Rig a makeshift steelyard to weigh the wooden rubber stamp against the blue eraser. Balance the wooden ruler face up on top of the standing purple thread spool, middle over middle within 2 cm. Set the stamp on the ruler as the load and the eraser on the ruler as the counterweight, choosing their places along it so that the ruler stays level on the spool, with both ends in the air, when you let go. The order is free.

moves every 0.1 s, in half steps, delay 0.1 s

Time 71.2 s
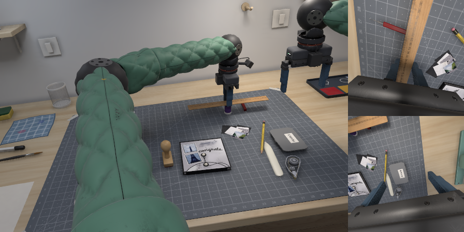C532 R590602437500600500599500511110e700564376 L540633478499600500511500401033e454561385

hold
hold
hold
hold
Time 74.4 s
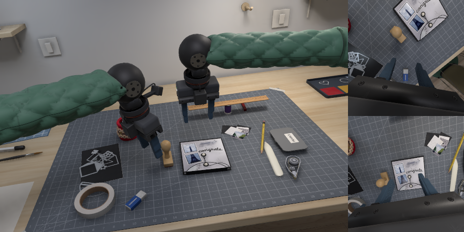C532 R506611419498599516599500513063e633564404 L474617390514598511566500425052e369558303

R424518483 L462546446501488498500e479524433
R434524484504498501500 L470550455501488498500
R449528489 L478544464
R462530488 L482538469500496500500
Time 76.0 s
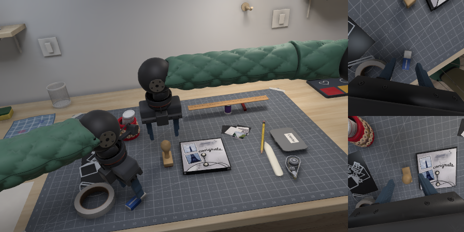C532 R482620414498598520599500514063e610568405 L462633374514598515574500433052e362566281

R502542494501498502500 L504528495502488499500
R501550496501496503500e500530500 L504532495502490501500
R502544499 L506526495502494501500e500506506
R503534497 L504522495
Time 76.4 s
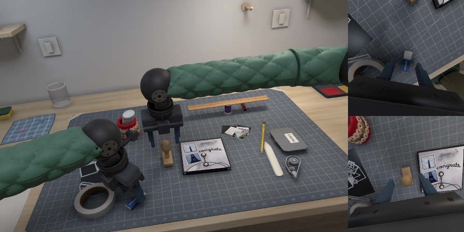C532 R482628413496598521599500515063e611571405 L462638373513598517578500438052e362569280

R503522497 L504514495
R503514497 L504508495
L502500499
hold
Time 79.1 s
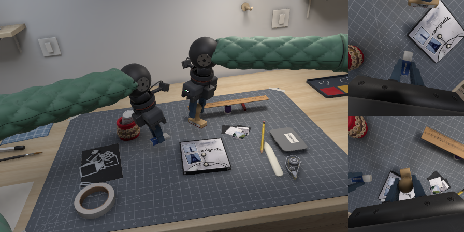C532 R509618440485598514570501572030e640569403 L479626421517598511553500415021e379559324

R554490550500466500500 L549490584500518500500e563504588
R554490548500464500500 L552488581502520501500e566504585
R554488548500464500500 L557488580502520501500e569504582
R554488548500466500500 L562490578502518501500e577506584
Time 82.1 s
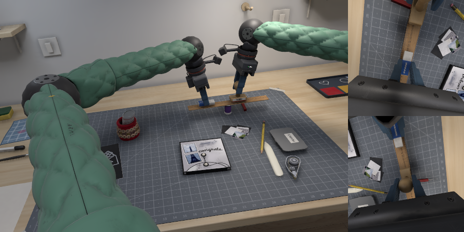C532 R549622479479598497488501599030e658575399 L519630475521598502511500401021e429564374

Le519508512
hold
hold
hold
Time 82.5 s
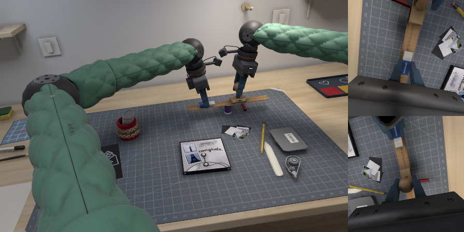C532 R549622478479598497488501599030e658575398 L519631475521598502511500401021e429564374

hold
hold
R501498498
R502498499
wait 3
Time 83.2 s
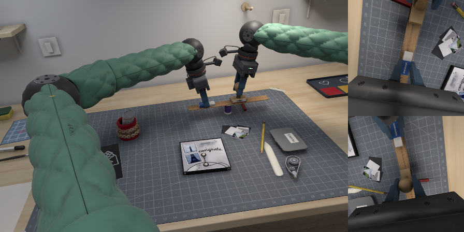C532 R549622479479598497488501599030e658575398 L519631475521598502511500401021e429564374

R501498498500500500524 L499498498500500500527
hold
hold
hold
hold
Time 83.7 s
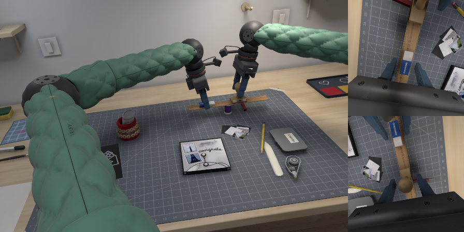C532 R549623479479598497488501599054e658575398 L519631475521598502511500401048e429564374

L501496498
R501482496 L499482498
R507458498 L494458498
R517434499 L485434495
R527420500e499468502 L473422494e499476498
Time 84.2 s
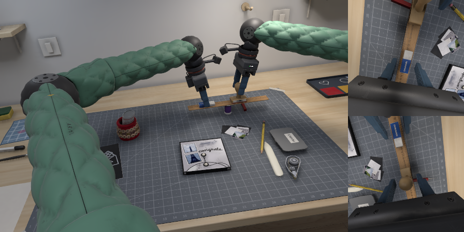C532 R550619479479598497488501599054e659574398 L519627475521598502511500401048e429562374

R537422501e504466499 L461422492e494472494
R547434504 L452434492e490482493
R551448505 L450446493e486490490
R549456505 L451458495
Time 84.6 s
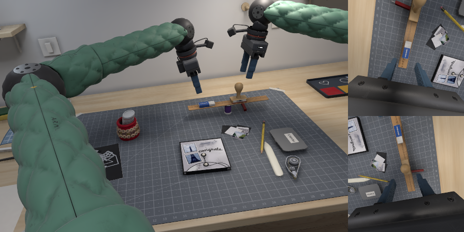C532 R558604479479598497488500599054e663566397 L511612474521598503511500401048e423555370

R537472503 L462472495
R516486501 L482484497
hold
L501498498
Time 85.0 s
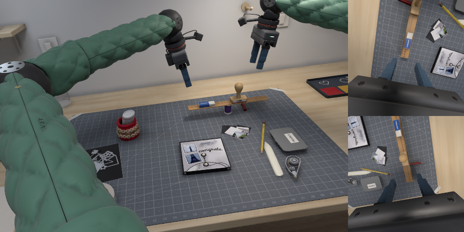C532 R565597480479598497488501599054e668564395 L503606473521598502511500401048e419553367

hold
R501496496
hold
R501494496 L501496496
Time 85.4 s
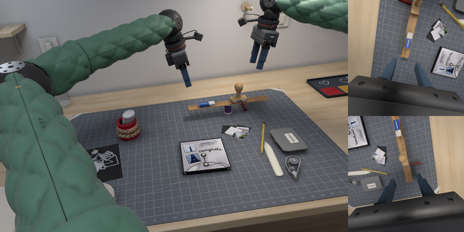C532 R565598481479598497488501599054e668564395 L503606473521598502511500401048e419553367

hold
hold
hold
hold
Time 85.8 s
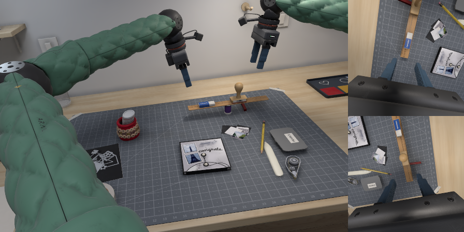C532 R566597480479598497488501599054e668564395 L503606473521598502511500401048e419553367

hold
hold
hold
hold
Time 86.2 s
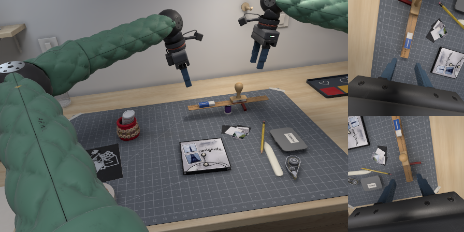C532 R566597480479598497488501599054e668564395 L503606473521598502511500401048e419553367

hold
hold
hold
hold
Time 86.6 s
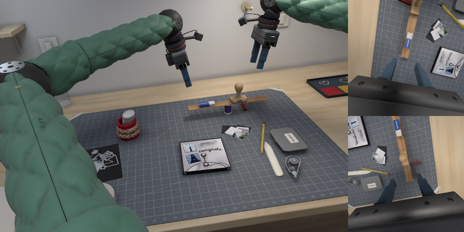C532 R566597480479598497488501599054e668564395 L503606473521598502511500401048e419553367

done
